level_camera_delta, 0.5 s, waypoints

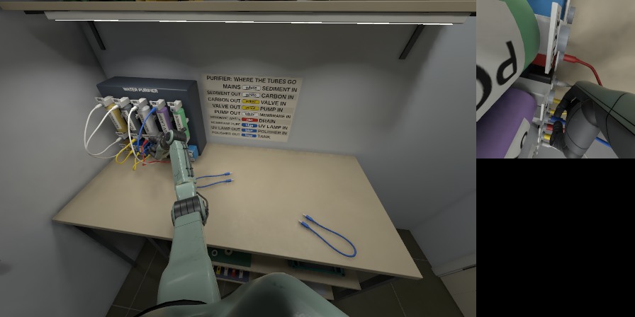R -467 541 706, -85 -3 52, -11 99 -13, 0, tips 18 43 127, 25 67 130, 8 54 75, -14 52 68. Base. Head -54 43. Camera 690, 0 68 73, 100 0 0

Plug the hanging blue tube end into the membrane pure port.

R504490518501501500500t509525485i506474481m500500500r500500500 B500500500
